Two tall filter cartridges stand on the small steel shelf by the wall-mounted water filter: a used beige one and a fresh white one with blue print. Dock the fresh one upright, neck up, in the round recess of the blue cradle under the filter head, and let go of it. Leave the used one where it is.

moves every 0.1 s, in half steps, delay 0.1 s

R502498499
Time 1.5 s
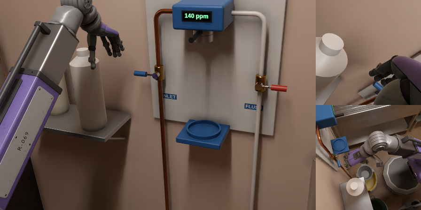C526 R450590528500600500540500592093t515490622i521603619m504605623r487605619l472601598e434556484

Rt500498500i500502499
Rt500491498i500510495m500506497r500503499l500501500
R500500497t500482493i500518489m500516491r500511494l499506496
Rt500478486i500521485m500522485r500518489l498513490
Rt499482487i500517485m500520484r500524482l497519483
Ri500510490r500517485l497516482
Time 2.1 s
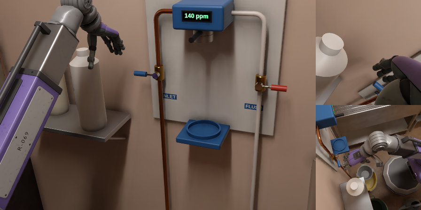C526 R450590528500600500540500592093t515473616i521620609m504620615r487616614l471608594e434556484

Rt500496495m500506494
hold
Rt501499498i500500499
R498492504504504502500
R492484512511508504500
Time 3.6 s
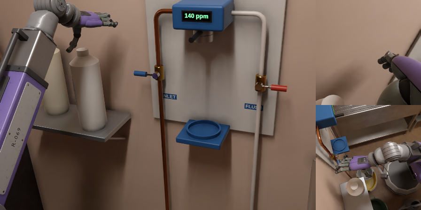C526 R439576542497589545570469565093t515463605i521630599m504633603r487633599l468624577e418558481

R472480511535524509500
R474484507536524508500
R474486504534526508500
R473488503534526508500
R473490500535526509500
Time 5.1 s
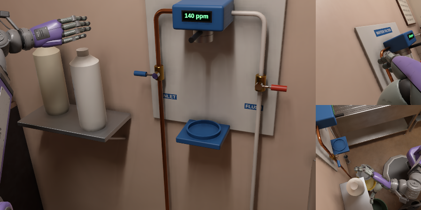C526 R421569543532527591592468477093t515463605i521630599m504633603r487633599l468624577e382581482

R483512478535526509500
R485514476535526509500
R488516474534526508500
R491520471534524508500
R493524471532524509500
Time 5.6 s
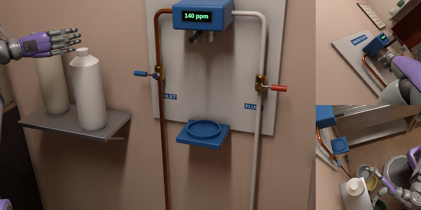C526 R417571538550504587586485451093t515463605i521630599m504633603r487633599l468624577e373588486

R499522474528520507500
R501516480518514505500
R502508487511508504500
R503502495504504502500
hold
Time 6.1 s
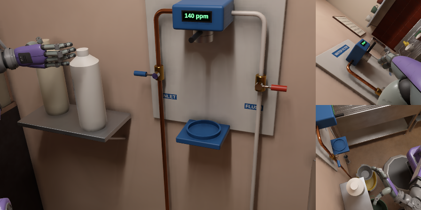C526 R416575533562490578578500438093t515463605i521630599m504633603r487633599l468624577e369594488

R503500500
R502500499
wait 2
R503498497
R505498496
hold
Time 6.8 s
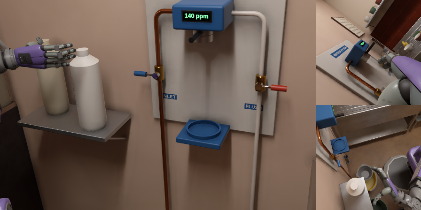C526 R417575532562490578578500437093t515463605i521630599m504633603r487633599l468624577e369594489

hold
R502498499
hold
R502500499
R502506499e500506500
R502518499e500518500
R502532499e500532500
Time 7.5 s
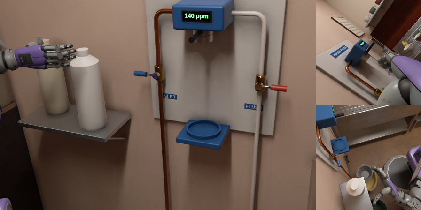C526 R417576532562490578578500437093t515463605i521630599m504633603r487633599l468624577e369594489

R503546497e499546498
R503550497e502550499
R503546497e500548500
R502544499e500544500
R502540499e498542501
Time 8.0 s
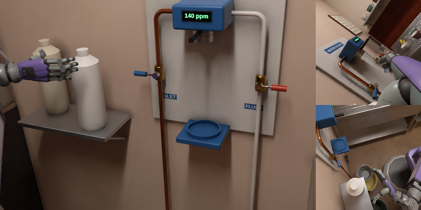C526 R417587532562490578578500437093t515463605i521630599m504633603r487633599l468624577e369604488

R502542499e500542500
R503540497e500542500
R503540497e500542500
R502538499e500540500
R502544499e500544500
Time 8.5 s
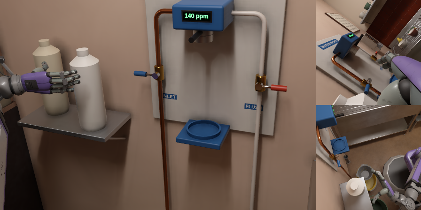C526 R417597532562490578578500437093t515463605i521630599m504633603r487633599l468624577e369615488

R502542499e501544502
R503544497e500546500
R502542499e500544500
R502546499e498548501
R502546499e501548502
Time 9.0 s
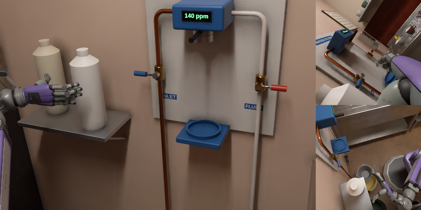C526 R417608532562490578578500437093t515463605i521630599m504633603r487633599l468624577e369625488

R502540499e500542500
R503528497e500530500
R502512499e500514500
hold
hold
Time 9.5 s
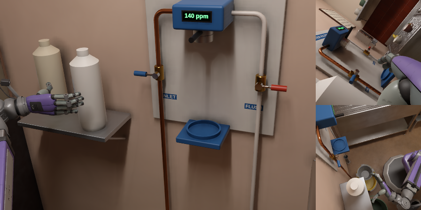C526 R417615532562490578578500437093t515463605i521630599m504633603r487633599l468624577e369634489

hold
hold
hold
R508504506t500502501i500497503m500496503r500496503l501498504
R517508517t500506504i500494506m500492507r500493506l502495507
R528512529t500509507i500491508m500489509r500490509l503493509
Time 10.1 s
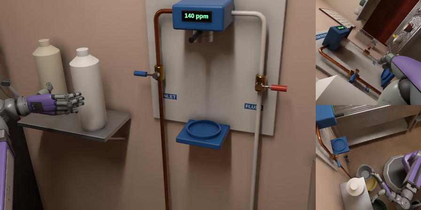C526 R417615533562490578578500437093t515464606i521628601m504631605r487631601l468623579e369634489

R533514535t500510509i500490509m500489509r500489509l503492509
R536512541t500511507i500489508m500489508r500489509l502491509
R537510542t500507504i500492506m500495504l501495505
R538506544t500503501m500495503l500495504
R536504541i500497502m500497502r500497502
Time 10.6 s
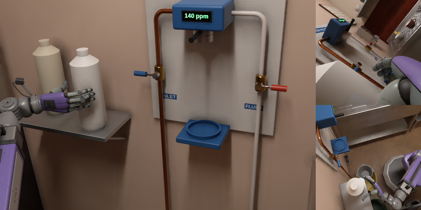C526 R425618543562490578578500437093t515477616i521614613m504616616r487616613l472612591e375636497

R530502535t500501500l500498502
R525500526t500502500i500498501
R520498517t500504502
R512498511t500506502i500497502m500498501
Rt500501500i500500501m500499500
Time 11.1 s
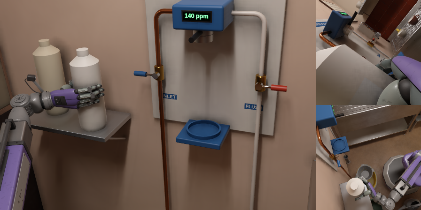C526 R431619550562490578578500437093t515481617i521611614m504613618r488614615l471609593e380636505

Rt500503500i500499500m500499500
Rt500499500i500501499m500501500l500501500
hold
hold
Rt500503502i500498502m500497502r500496502
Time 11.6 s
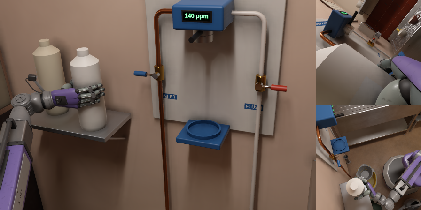C526 R431619550562490578578500437093t515483618i521611614m504613619r488614615l471610593e381636506

Rt500505503i500496503m500494503r500494503
Ri500495503r500495503
Ri500493503m500495502r500496502
Rt500497498i500498501m500495502r500501499
Ri500499500
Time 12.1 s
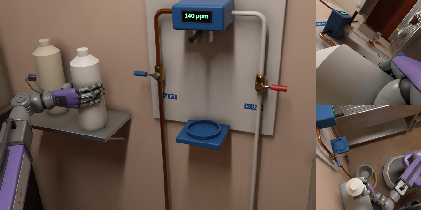C526 R431619550562490578578500437093t515486621i521607617m504606622r488608618l471610593e381636505

Rm500497501
Rm500495500r500502499
Rr500502499
Rt500509502i500496501m500499500
Rt501528505i500486504m500494501r500498501l500499501
Rt502546502i499478505m500488502r500496502
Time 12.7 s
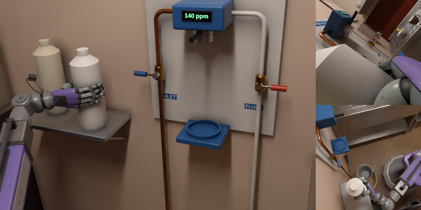C526 R432619550562490578578500437093t515488620i521606617m504602623r487611616l471610593e381636506

Rt502547498i499475504m500485501r500495502
Rt502547497i499474504m500484500r500496502l500499501
Rr500497501
Rl500492505
Rr500497501
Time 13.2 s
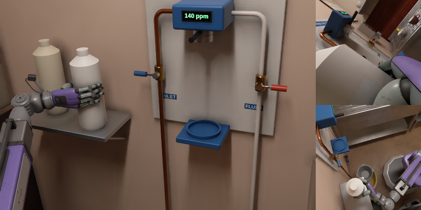C526 R431619550562490578578500438093t515493622i521604618m504600623r488607618l472608594e381636505

Rt502547496r500489503l500495503
Rt502548496m500485501l500501500
hold
R504494499r500493502
R503486497l500498501
R503472495i500475504l500497502
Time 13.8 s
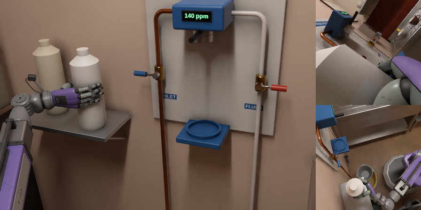C526 R431619551562490578578499438093t516493622i521603618m504600623r487604619l471605596e381636506

R499458490
R497448484r502492502l501499501
R494446481i501474504l501497502
R494454481
R495468486
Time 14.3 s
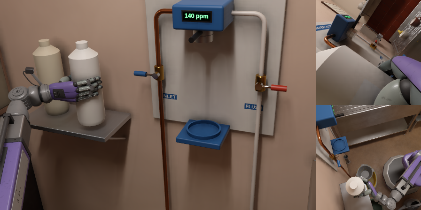C526 R431611549562490578578500437093t514493623i520604618m502600623r486604619l471605596e380629504

hold
hold
hold
R511490491
R522486483t503547495i501473504m502484500l500497502
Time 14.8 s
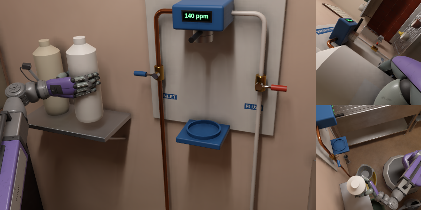C526 R430607547562490578578500437093t514493623i520604618m502600623r487604619l471605596e380627503

R543482467
R562478456
R582476444
R593478439
R600480438
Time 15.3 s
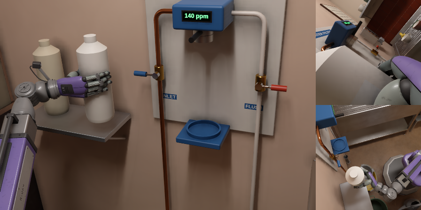C526 R443604539562490578578500438093t513492622i520602619m503599623r487603619l471604597e389625496

R603482439
R603486441
R603488444
R606492444
R607494446
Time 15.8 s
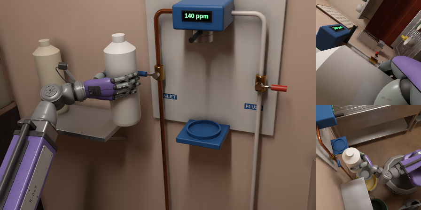C526 R468602526562490578578500438093t514492622i520603618m503599623r487603619l471604597e408623484

R607498449t504547497i501475504m502485501r501494502l499498501
R607500452
R606504454500502500500
R606508457
R603512466502500499500t506547496l500499501
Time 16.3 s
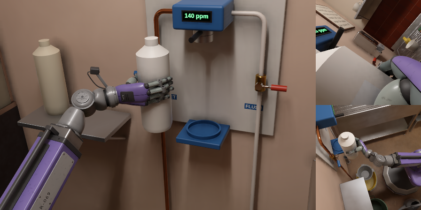C526 R494603515562490578578499438093t513492622i520603619m503599623r487604619l470605597e428624475

R594514471
R578514479
R562514486
R542510493
R524504494
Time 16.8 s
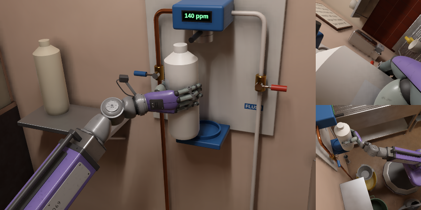C526 R513608509561489578579499438093t513492622i520603619m503599624r487604619l470605596e446628470

R510498496
hold
hold
hold
hold
hold
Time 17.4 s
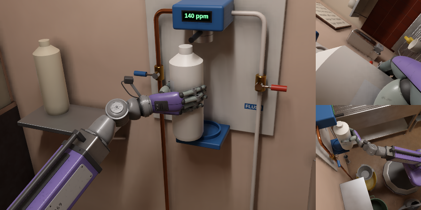C526 R516608509562489578578499438093t514492622i520603619m503599624r487604619l470605596e448629470

hold
R496494498
hold
hold
hold
hold
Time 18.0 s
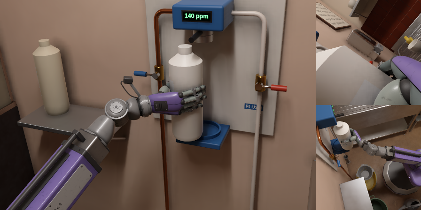C526 R515608509562489578578499438093t514493622i520603619m503599624r487604619l470605596e448629470

R504496505t506547496i501473504m501484500r500494502l499498501
R511496509
R520498517
R526496520t507547497l500502499
R528496523
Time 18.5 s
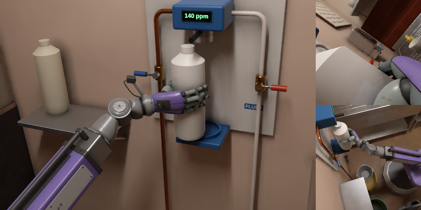C526 R518609512562489578578499438093t513492622i520603619m503599624r486605619l470604597e450629472

R528496523
R527496522r501494502l500499501
R527494522
R526492520l500498502
R524492519
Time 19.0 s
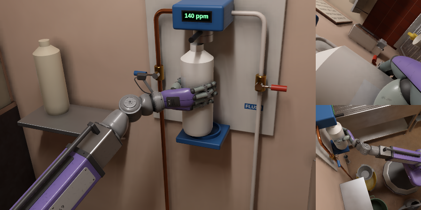C526 R525609518562489578578499438093t514492622i520603619m503599623r486605619l470605596e457629478

R519494515
R516494512
R509494508
R507494505t504546496
R501498502
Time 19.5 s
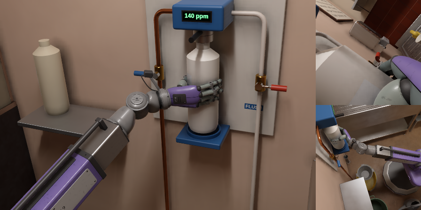C526 R529609521562489578578499438093t515492623i520603619m503599623r486605619l470605596e461628482

R499500498
R497506497
R497508497
R499510498
R499508498
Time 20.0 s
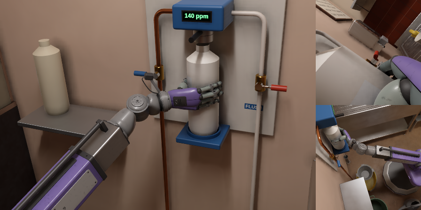C526 R529612521562489578578499438093t513492622i520603619m503599623r486605619l470605596e461630482

R499506498
R499504498498500501500
hold
hold
hold
hold
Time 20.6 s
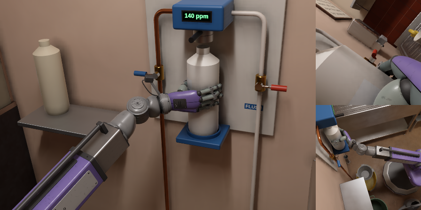C526 R529614522562490578578499438093t516492623i521603619m503599623r487605619l470605597e461632482

R500502497t501535500i501480504m501488501r500496501
R499502496t500512502i500493502m500496501r500499500l500499500
R499502496t499500500i499500500m499500500r500501500l500501500
R499504496t499499500i499500500m499500500l500501499
Rt499500500i500500499m500501500r500499501l500502499
R497504497t499501500i500501499r500501500
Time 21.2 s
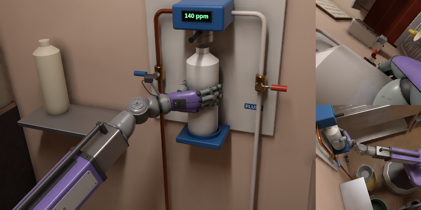C526 R529614521562490578578499438093t517489622i521605618m503601624r487606619l471605596e461632482

R497502497502500499500t498500499i500503498m500503500r500504498l500503498
Rt498495496i500507496m500509496r500506496l500505496
R499500498t500489493i500511494m500514493r500508495l501506495
R497500497t501491495m500512493r501507495
R493500492t499495498i500504498r501505497
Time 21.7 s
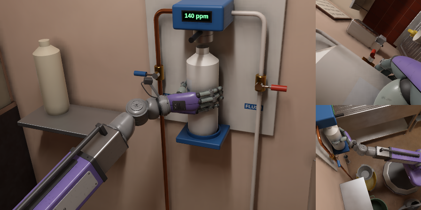C526 R529615521562489578578499438093t515483619i521612614m503610620r487612616l471611592e461633482

R490498485t499499499
R479494473i500499501
R470490460m501500500
R458482446
R452474439
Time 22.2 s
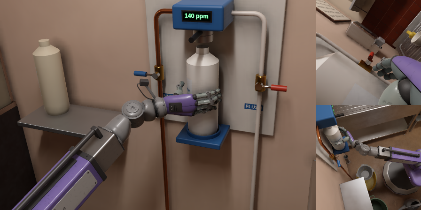C526 R525614517562489578578499438093t514479616i521616612m504616616r488617613l472613590e457633478

R449464436t501499500
R453458440
R466464455
R479474470
R491486487
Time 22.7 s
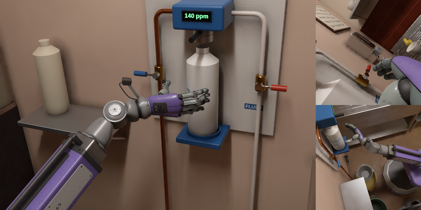C526 R514607503562489578578499438093t515478616i521615612m504616616r488617612l472613590e447628465

hold
hold
hold
hold
hold
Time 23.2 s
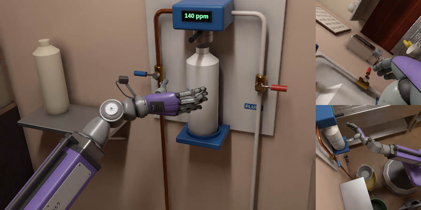C526 R513605502562489578578499438093t515478616i521615612m504616616r488617612l472613590e446627464

hold
R502500499
hold
hold
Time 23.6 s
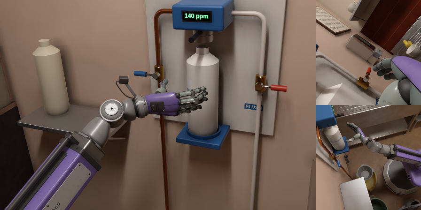C526 R513605502562489578578499438093t515478616i521615612m504616616r488617612l472613590e446627464

hold
hold
hold
hold
hold
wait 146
done
